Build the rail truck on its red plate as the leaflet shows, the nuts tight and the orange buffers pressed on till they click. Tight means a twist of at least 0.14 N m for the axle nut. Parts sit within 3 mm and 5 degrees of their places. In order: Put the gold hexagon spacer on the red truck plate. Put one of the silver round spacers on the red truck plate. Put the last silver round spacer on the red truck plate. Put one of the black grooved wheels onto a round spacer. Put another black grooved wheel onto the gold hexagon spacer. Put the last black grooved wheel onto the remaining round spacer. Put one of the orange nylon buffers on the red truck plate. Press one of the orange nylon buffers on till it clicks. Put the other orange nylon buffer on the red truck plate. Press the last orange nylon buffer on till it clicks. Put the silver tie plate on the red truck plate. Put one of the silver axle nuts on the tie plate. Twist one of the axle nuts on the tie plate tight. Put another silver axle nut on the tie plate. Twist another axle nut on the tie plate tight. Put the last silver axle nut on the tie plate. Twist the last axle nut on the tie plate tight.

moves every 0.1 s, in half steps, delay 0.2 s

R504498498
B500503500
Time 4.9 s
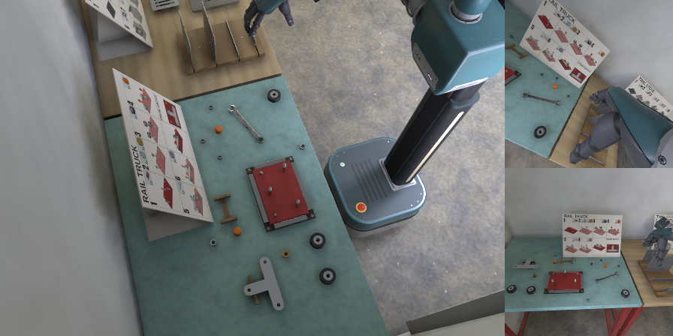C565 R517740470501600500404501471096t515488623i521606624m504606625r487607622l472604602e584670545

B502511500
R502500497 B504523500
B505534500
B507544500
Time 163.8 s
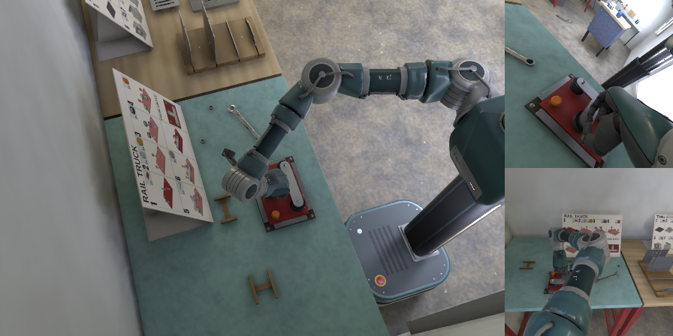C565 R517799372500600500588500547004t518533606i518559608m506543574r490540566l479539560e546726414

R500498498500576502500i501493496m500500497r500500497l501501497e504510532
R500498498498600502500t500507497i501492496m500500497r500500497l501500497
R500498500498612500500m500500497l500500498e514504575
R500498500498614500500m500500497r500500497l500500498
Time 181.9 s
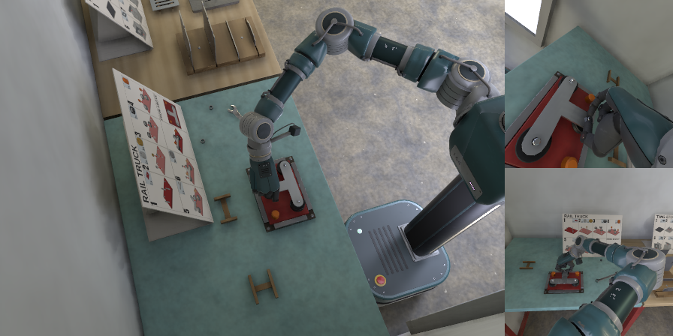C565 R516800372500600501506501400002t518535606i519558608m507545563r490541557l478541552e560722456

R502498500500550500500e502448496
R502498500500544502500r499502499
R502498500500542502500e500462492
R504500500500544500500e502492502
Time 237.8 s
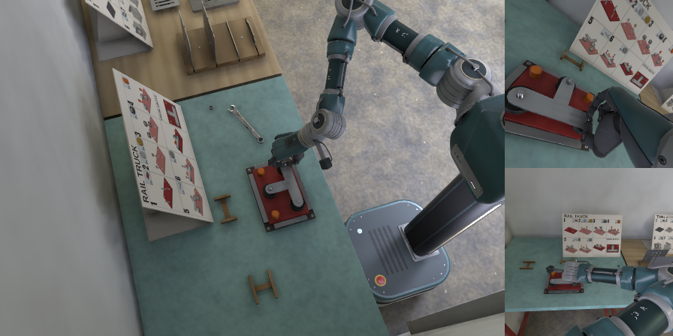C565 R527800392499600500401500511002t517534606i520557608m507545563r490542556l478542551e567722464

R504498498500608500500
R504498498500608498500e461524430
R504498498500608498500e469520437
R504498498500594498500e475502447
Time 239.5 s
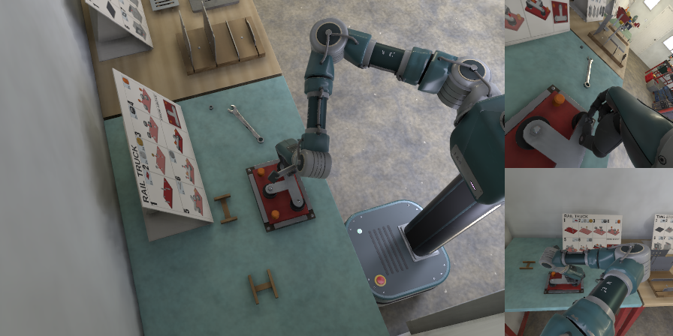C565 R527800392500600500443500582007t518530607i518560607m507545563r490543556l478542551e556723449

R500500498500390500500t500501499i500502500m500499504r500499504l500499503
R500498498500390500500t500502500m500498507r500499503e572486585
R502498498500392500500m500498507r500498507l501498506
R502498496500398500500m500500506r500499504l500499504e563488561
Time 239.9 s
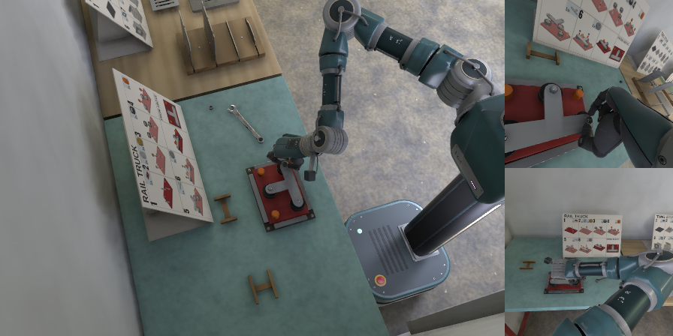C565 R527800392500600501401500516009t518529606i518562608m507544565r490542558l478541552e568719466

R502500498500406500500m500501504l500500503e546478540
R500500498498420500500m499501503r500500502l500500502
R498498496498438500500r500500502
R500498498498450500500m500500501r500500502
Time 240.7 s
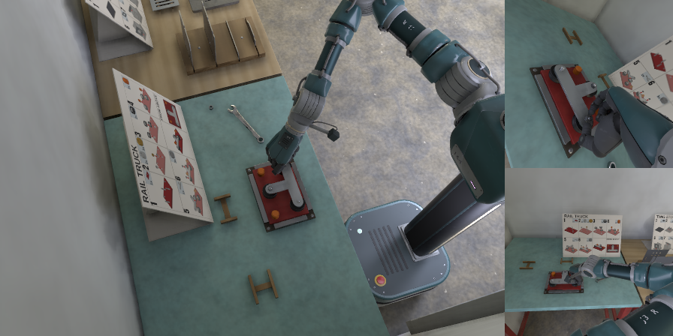C565 R527800392500600500442500419008t518530606i518563608m506543574r490541565l478540559e577711473

R504500496500450500500
R504498498500450500500e494538498
R504498496500442500500e488546495
R506500496500422500500
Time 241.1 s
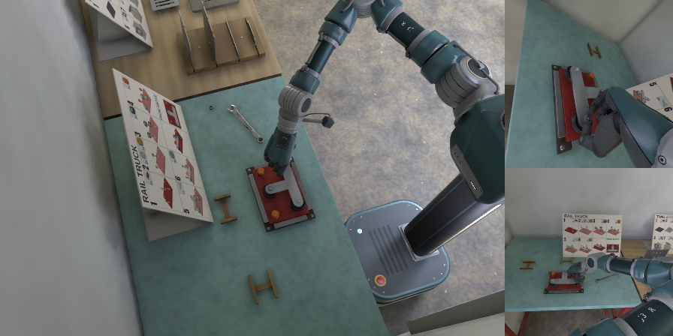C565 R526800392499600501473501404008t518530606i518563608m506543574r490541566l478539560e576717473

R504500496500402500500
R504498494502394500500
R504498496502390500500
R506498498502390500500e440508423
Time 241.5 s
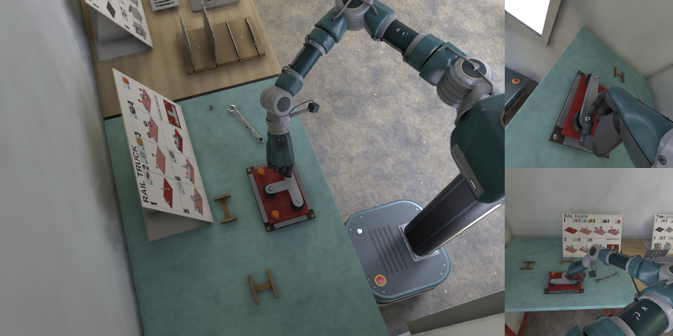C565 R527800391499600500533500406008t518530606i518563608m506543574r490541566l478539560e567723465

R506498498502390500500
R504498500504390500500e450500416
R504498500504390500500e458488420
R504500502504390502500e464480426
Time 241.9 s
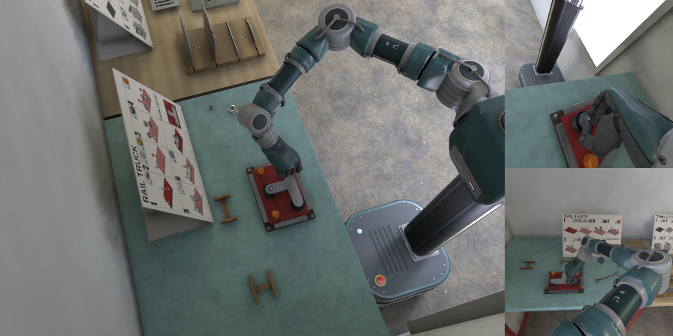C565 R527800391499600499586500450008t518530606i518563608m506543574r490541566l478539560e559725453

R504500502504390502500
R504498504504388502500e482484451
R502498504504402502500
R500496502504444502500
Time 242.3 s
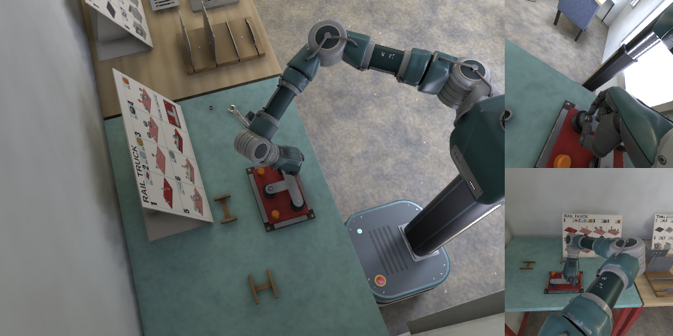C565 R528800391500600499593500537008t518530606i518563608m506543574r490541566l478539560e551721436

R500498500502482502500
hold
hold
hold
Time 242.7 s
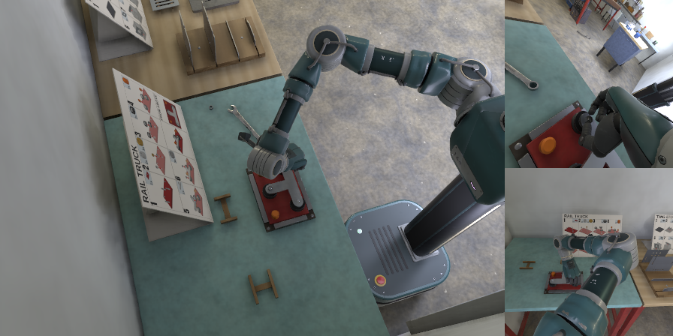C565 R528800391500600500574500567008t518530606i518563608m506543574r490541566l478539560e550720434

hold
R504498500
hold
hold
R502498500
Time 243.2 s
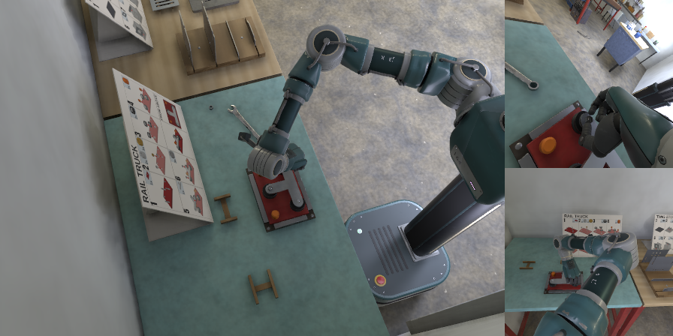C565 R528800391500600500574500567008t518530606i518563608m506543574r490541566l478539560e550720434

hold
Rt500501501i500499500
Rt499505500i500495500
R502500498
R502500498500502500500t500501500i501495500
Rt500498500i501495500
R504500500500502500500t500500499i500498499
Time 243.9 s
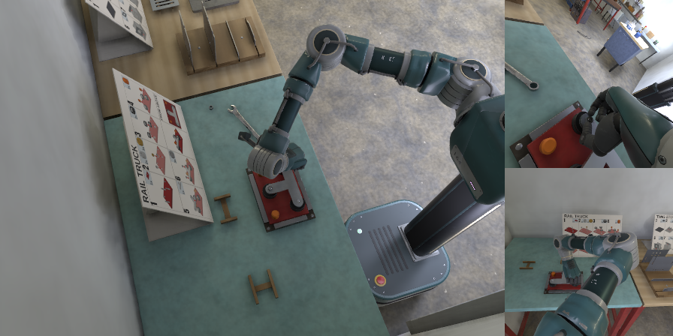C565 R528800391500600500574500567003t517533606i518559608m506543574r490541566l478539560e550720434

R504500500502502500500t500505498i500496497m500500498r500500498l501501498
R502500498500518500500t501509496i501494495m500500497r500500497
R502498498500538500500m500500497l501500497e500504508
R502498498500566502500t501509496i502492496m500500497r500500497l501500497
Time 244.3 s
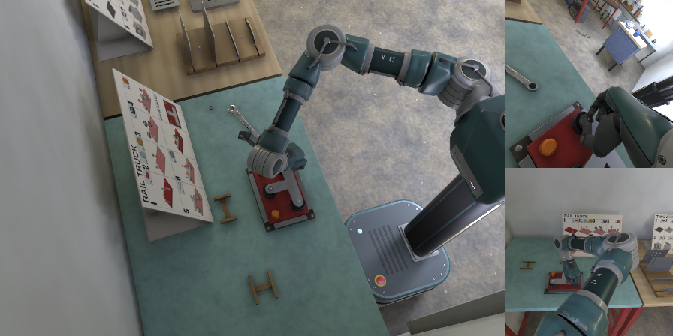C565 R528800391500600501576500565003t517533606i518557608m506543573r490541565l479539559e550720435

R502498498500590502500m500500497r500500497e512510533
R500498498498604500500m500500497l500500498
R500500498498606500500m500500497r500500497l500500498e525510557
R500500500498606502500
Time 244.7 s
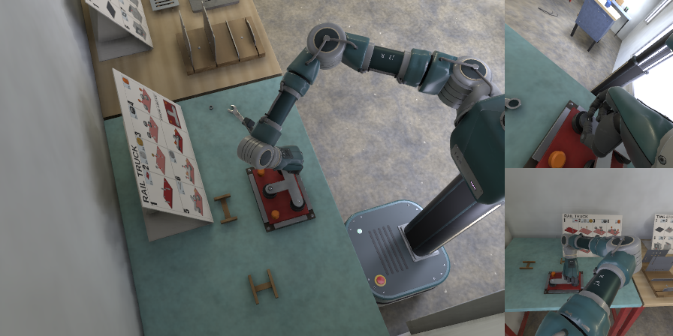C565 R528800391500600501599500517002t518534606i519558608m506544569r490540561l479540555e552722441

R500500500498606502500m500500497r500501497l500501498e540502574
R498500500498608500500
R498500500498608500500m500500497r500501498l500501498e554496577
R500498502498608502500
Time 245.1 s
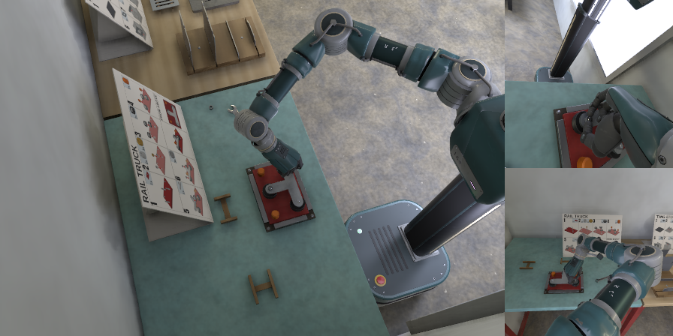C565 R527800391500600501581501442002t518534606i520558608m506544566r490541558l479540553e561723456

R500498502500606502500
R500500502500598502500m500502499r499501499l500501499e553490558
R500500502498586502500
R500500502498578502500
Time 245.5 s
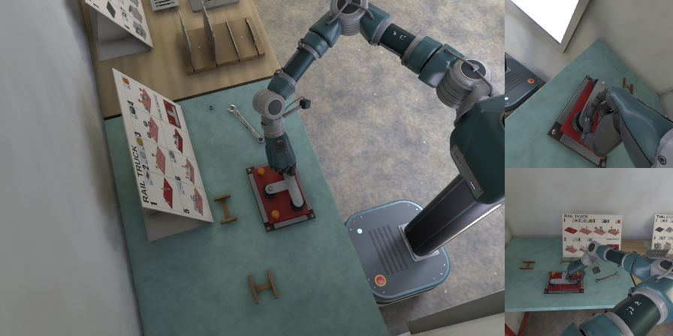C565 R527800391501600501516501401002t518535606i520558608m506544563r490541557l478541551e572721470

R500500502500570502500e527480521
R502500502500562502500e519490515
R502498502500558502500e519510515
R504500502500558500500
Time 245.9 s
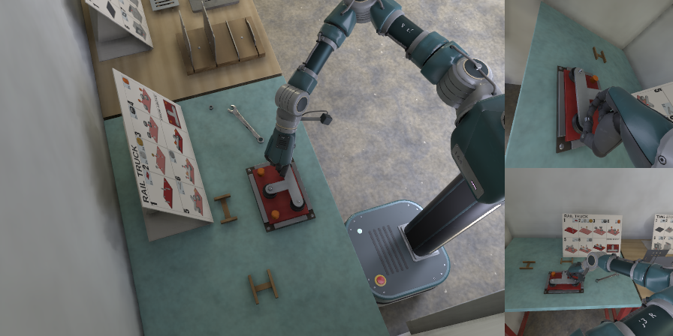C565 R527800392500600501462501407003t518535606i520558608m506545563r490542556l478542551e578718475

R504500502500560500500
R504500502500562500500
R504498500500564502500
R504498500500574502500
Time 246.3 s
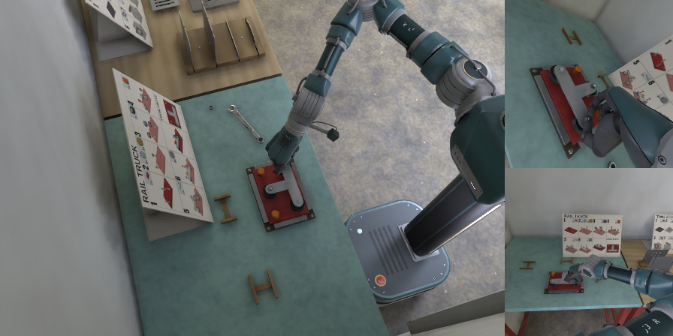C565 R527800392500600500427500432003t518535606i520558608m506545563r490542556l478542551e580721477

R502498500500588500500
R502498500498598500500
R504498500498604500500e437510439
R504498500500606500500
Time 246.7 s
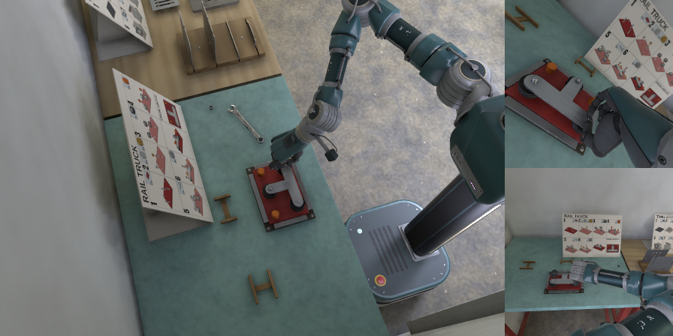C565 R527800392500600501403500475002t518535606i520558608m506545563r490542556l478542551e576724473

R504498500502608500500
R504498500500608500500e444520417
R504500500500608500500
R504500498500608498500e465526432
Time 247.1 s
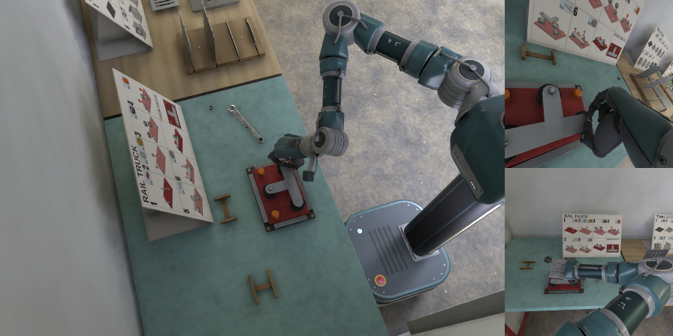C565 R528800392499600500419499558003t518534606i520558608m506545563r490542556l478542551e560729454

R504500498500606498500e469500439
R504498498500580498500t502508496r500501500e476478453
R502498498500538498500
R502498500
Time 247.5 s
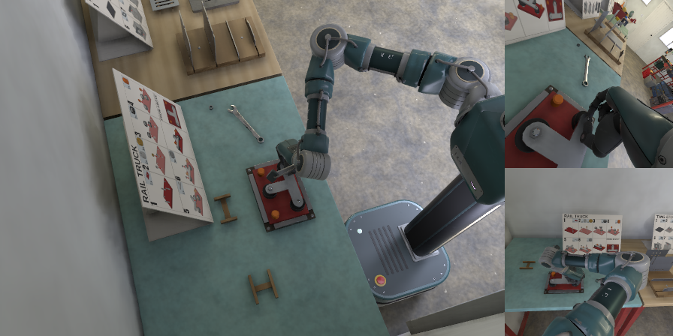C565 R528800392499600501481499598003t518534606i520557608m506545563r490542556l478542551e553729441

hold
R502498500500500500500
Rt500504498i500496498
Rt500499500i500501500e498488496
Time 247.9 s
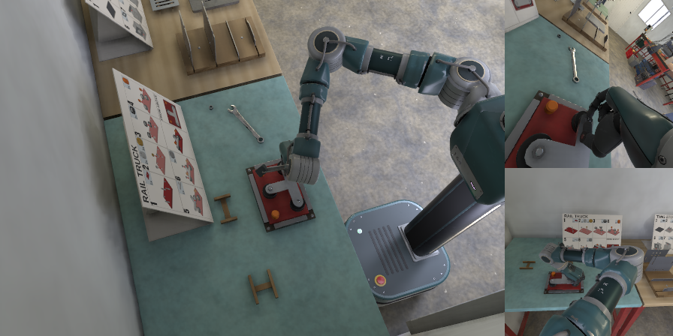C565 R528800392500600501490499600003t518534606i520557608m506545563r490543556l478542551e553729441

R502498500498498498500
R502498500498490498500t500498500i500502500e500480504
R502500500500462500500t500498500i500502500
R500498500500424500500t500497501i500503500e511470529
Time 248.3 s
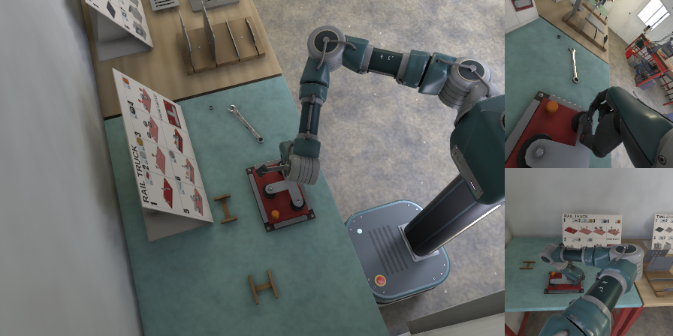C565 R528800392500600501489499599005t518532607i519558608m506545563r490543556l478542551e552726441

R502498502500398498500t500497500
R502498502500390500500
R500498500500390500500t500500499i500502500m500500501r500500501l500500501
R500500498502390500500t500502500i499502500m500499505r500498503l500498504
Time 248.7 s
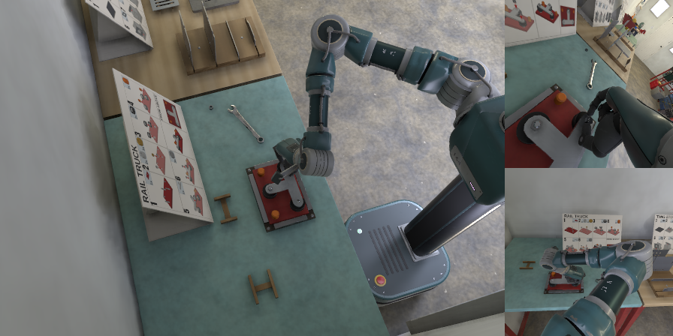C565 R528800392500600500436500577010t518529607i519561608m506545563r490543556l478542551e557721451

R500500496500390500500m500498507r500497504l500499503e566490585
R500500496500390500500m500498508r500499506l501498505
R500498498500396500500i499500500m500500506r500500504l501500503
R502498498498402500500m500500504r500500502l500500503e559492551
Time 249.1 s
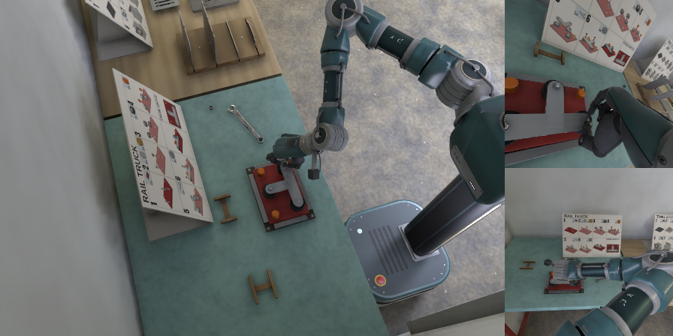C565 R527800392501600501400501507009t518530607i519563608m506544568r490540560l478540554e570719467

R500498498498412500500t499500500r500500502l500500502
R500498498498430500500r500500502
R500498498498444500500m500500501r500500502l501500501
R500498498498450500500r500500502l501500501e500474498
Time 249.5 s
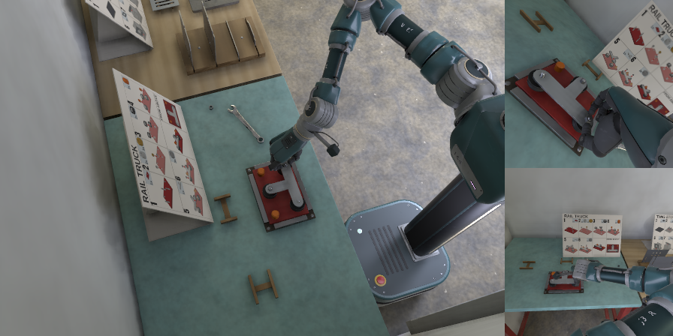C565 R527800392500600502419501442008t518531607i518563608m506543573r490541564l478540558e578717475

R500498498500452500500e494482492
R498498498500450500500e494500494
R502500498500450500500l500499501e498522500
R502498498500450500500
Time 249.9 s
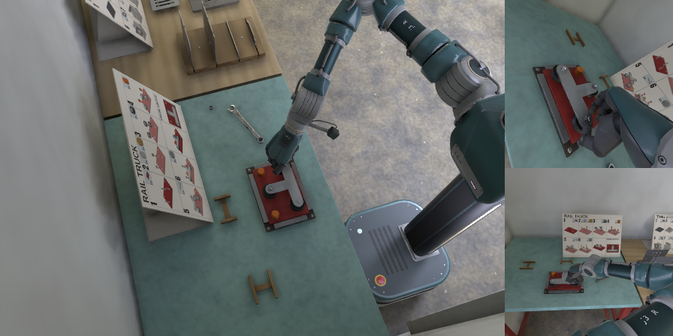C565 R527800392500600501445501416008t517530607i518563608m506543574r490541566l479540559e577714474

R504500496500448500500e492530496
R504498494500438500500
R506500496500424500500
R504498496500410500500
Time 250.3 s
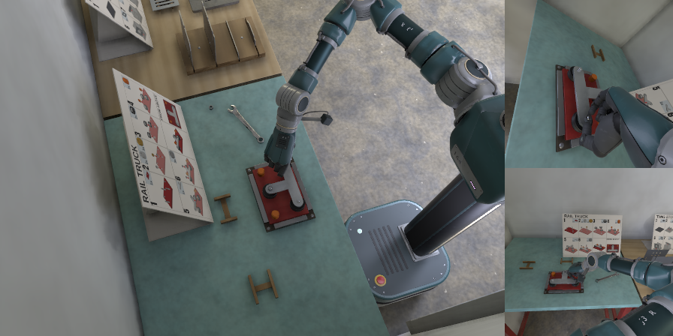C565 R527800392500600501481501402008t517530607i518563608m506543574r490540566l478539560e575719473

R504498496500400500500e445512445
R504498496500394500500
R506498496502390500500
R506500498502390500500e440504415
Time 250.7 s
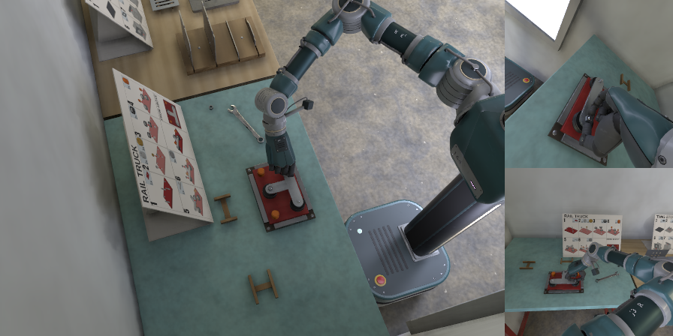C565 R527800391499600500546500411008t517530607i518563608m506543574r490540566l478539560e565722462

R506500500504390500500
R504498500504390500500
R506500502504388500500e462494424
R504498502504388502500
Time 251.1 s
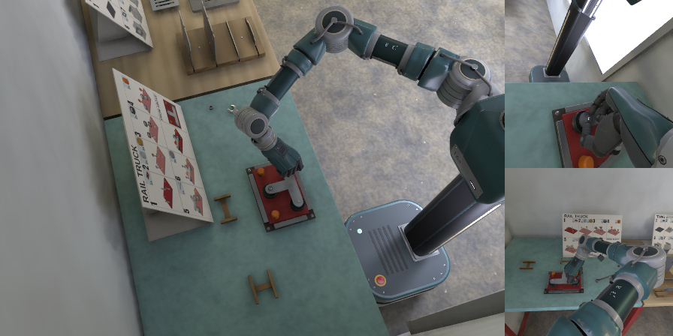C565 R528800391500600499596500472008t517530607i518563608m506543574r490540566l478539560e555723446

R504498502504390502500
R502498502504400502500e486488461
R500498502502438502500
hold
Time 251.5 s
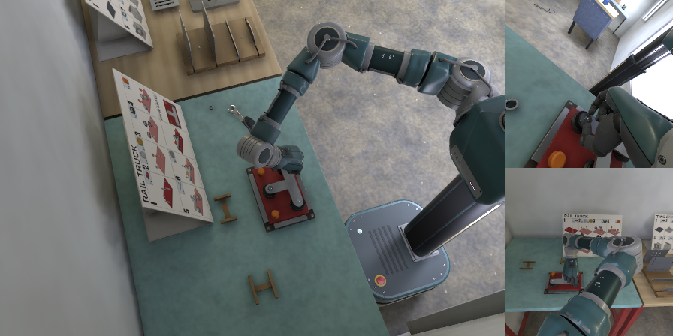C565 R528800391501600500587500550008t517530607i518563608m506543574r490540566l478539560e550721435

R502500502
hold
Rt500503500i500496500
R502500498t500505500i500494500
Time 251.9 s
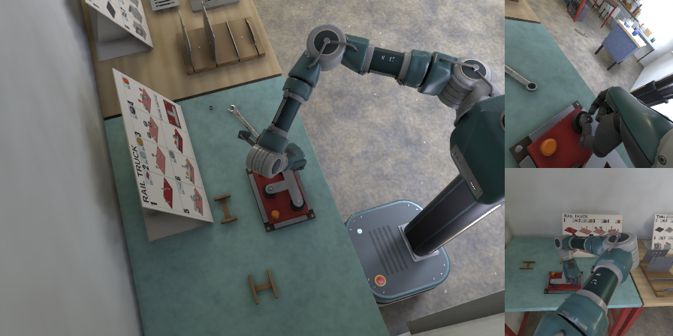C565 R528800391500600500576500565008t517530607i518563608m506543574r490540566l478539560e550720435

R502500498502502500500i501494500
Rt500498499i501494499
R504500500500502500500t500498499i500498499
R504500500500502502500t501502498i501496497m500500499r500500499l500501499
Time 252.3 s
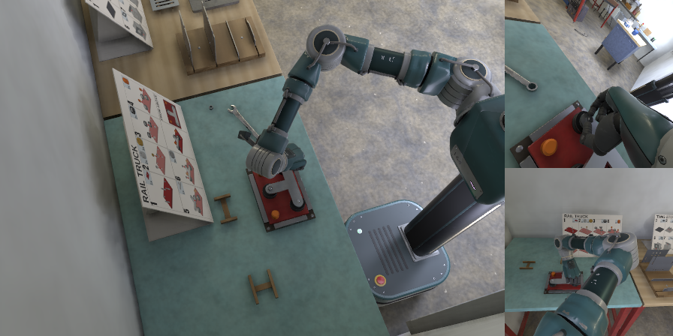C565 R528800391500600501577500564003t517533607i518559609m506543574r490540566l478539560e550720434

R502500498500508502500t501508497i501494496m500500497r500500497l501500497
R502498498500526500500t501509496i501493496l501501497
R502498498500550500500m500500497r500500497e503506512
R500500498500576500500t501509496i502491496m500500497r500500497l501501497
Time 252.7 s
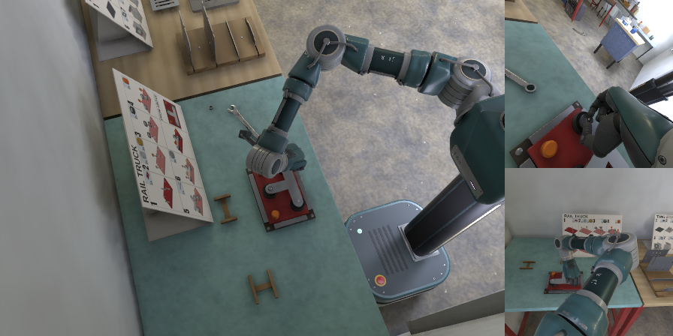C565 R528800391499600501580500560002t518533606i518557608m506543572r490540564l479539558e550721435

R500500498498596502500m500500497e514512539
R500500498498604502500m500500497r500500497l500500498
R500500500498606502500m500500497r500501497l500500498e529508565
R498500500498608502500
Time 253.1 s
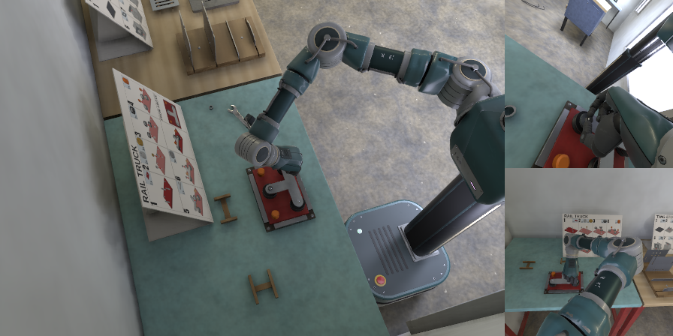C565 R528800391500600501600500505002t518534606i519558608m506543568r490540561l479540555e553723443

R498500500498608502500m500500497r500501497l500501498e546500578
R498500502498608502500
R498500502498606502500e556494575
R500500502498606502500m500501498r500501499l500501499
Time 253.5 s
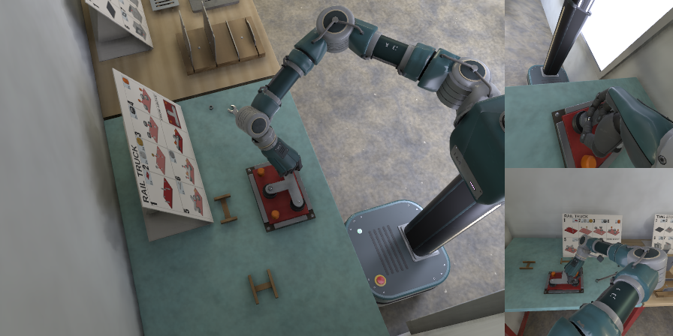C565 R527800391500600501574501433002t518534606i519558609m506543565r490541557l479541552e562723459

R500500504498604502500
R500500504498592502500
R500500504500578502500
R500500504500572502500
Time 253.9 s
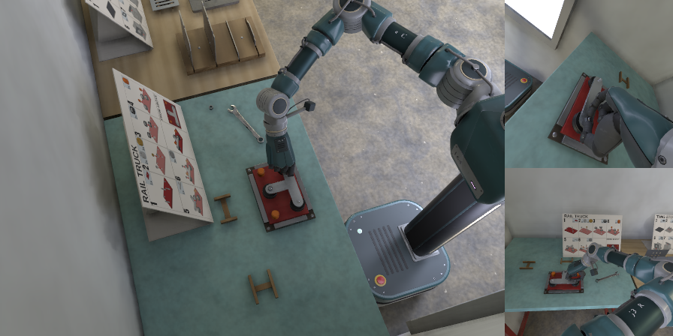C565 R527800391500600501507501400002t518534606i519558609m506544563r490542556l478542551e574721472

R502500504500564502500e519472513
R502500502498558502500e515484511
R502500502500556502500e515512513
R504500502500558500500
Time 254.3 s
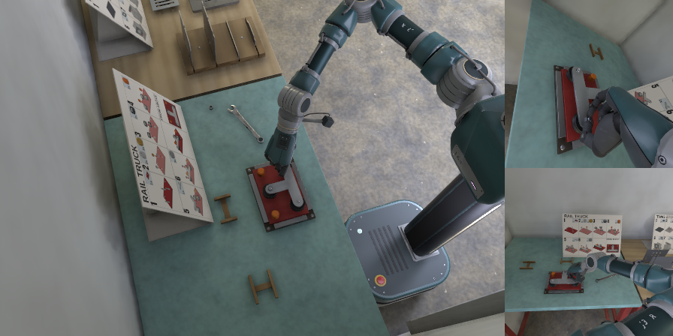C565 R527800392500600501458501409002t518535606i519558609m506544563r490542556l478542551e578717475

R504500502500562500500
R504500502500564502500
R504500502500570502500
R504500502500584502500t500507497i501490494m500501500r499501499
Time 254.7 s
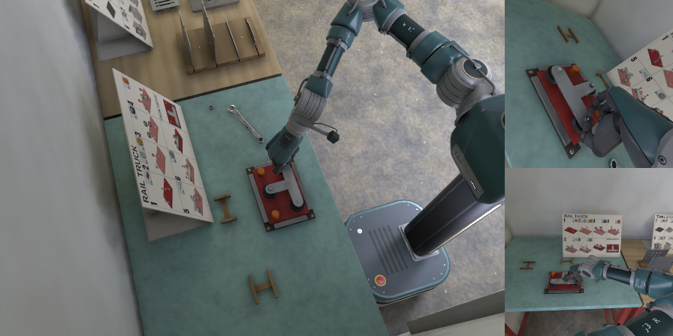C565 R527800392500600500423501436002t518534606i519558609m506544563r490542556l478542551e580722476

R504500502500596500500e452510460
R504500502500602500500
R504500500500606502500
R504500500500608502500e434518423
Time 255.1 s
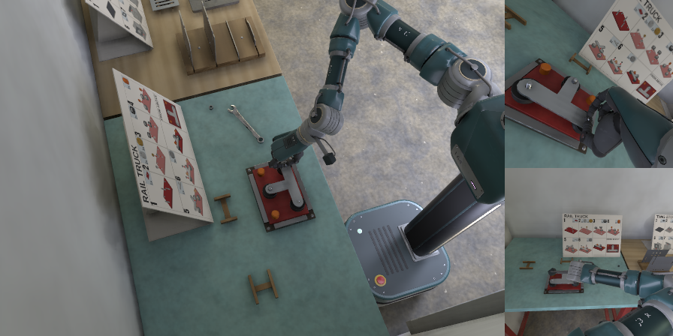C565 R527800392500600500400500495003t519534606i519557609m506545563r490543556l478542551e570724468

R504500500500608500500
R506498500500606500500
R506498498500606500500e463528432
R504500498500608500500e467510436
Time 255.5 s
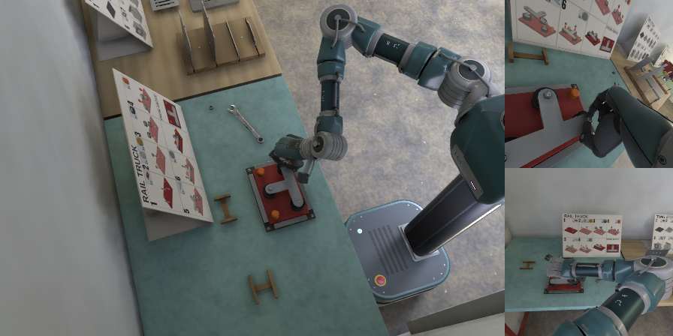C565 R528800392499600500426499567003t518533607i519557608m506545563r489543556l478542551e558730452

R504500498500600500500e471486443
R504498498500564500500e482476467
hold
hold
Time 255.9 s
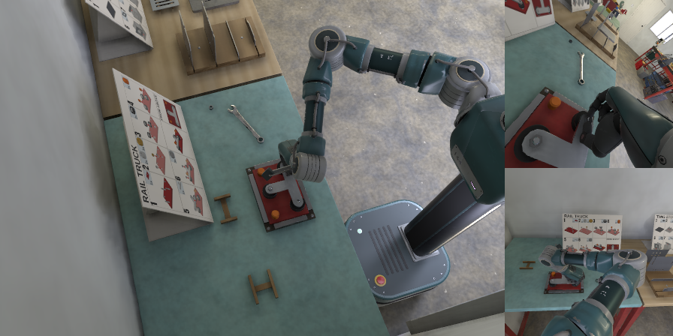C565 R528800392499600501490499599003t518533607i519557608m506545563r489543556l478542551e553729440

hold
Rt500504498i500496497
Rt499500500i500499500e498490496
R502498500500496500500t500499500i500501500
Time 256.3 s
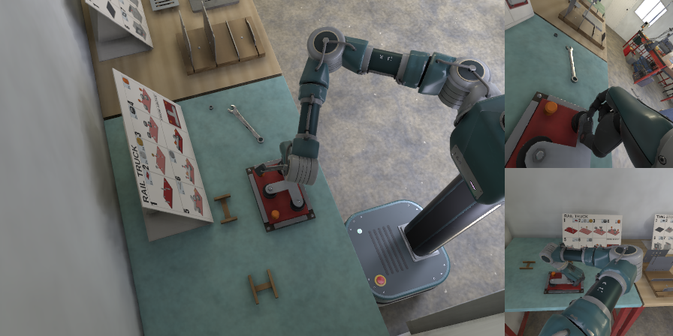C565 R528800392499600501494499600003t518533607i519557608m506545563r489543556l478542551e552728440

R502498500500482500500t500498500i500502500e500480504
R502500500500446500500t500497500i500502500
R500500502500412500500t500497500i500503500e516472539
R500498502500394498500t500497500i500503500
